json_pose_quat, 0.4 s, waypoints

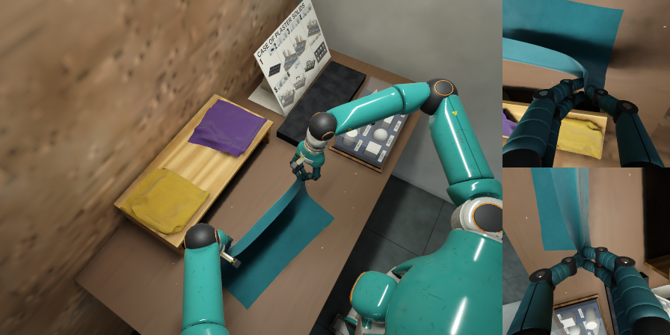R 469 -242 190, 9 10 -99, 98 -19 7, 0, tips 0 -11 144, 12 2 144, -12 1 145. L 542 101 201, 9 -18 -98, 6 98 -17, 0, tips 0 7 146, 12 -9 146, -12 -6 148. Base. Camera 285 267 1121, 31 -41 -86, -83 -55 -4
{"right": {"position": [0.469, -0.242, 0.190], "rotation": [0.009, -0.767, -0.638, -0.068], "gripper": 0.000, "thumb": [0.000, -0.011, 0.144], "index": [0.012, 0.002, 0.144], "middle": [-0.012, 0.001, 0.145]}, "left": {"position": [0.542, 0.101, 0.201], "rotation": [0.046, 0.028, 0.995, -0.089], "gripper": 0.000, "thumb": [0.000, 0.007, 0.146], "index": [0.012, -0.009, 0.146], "middle": [-0.012, -0.006, 0.148]}, "base": [0.000, 0.000, 0.000]}

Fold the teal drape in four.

{"right": {"position": [0.512, -0.251, 0.151], "rotation": [0.000, -0.766, -0.638, -0.081], "thumb": [0.000, 0.010, 0.132], "index": [0.012, -0.012, 0.137], "middle": [-0.012, -0.016, 0.136]}, "left": {"position": [0.584, 0.092, 0.162], "rotation": [0.063, 0.029, 0.994, -0.088], "thumb": [0.000, -0.008, 0.138], "index": [0.012, 0.002, 0.142], "middle": [-0.012, 0.009, 0.141]}}
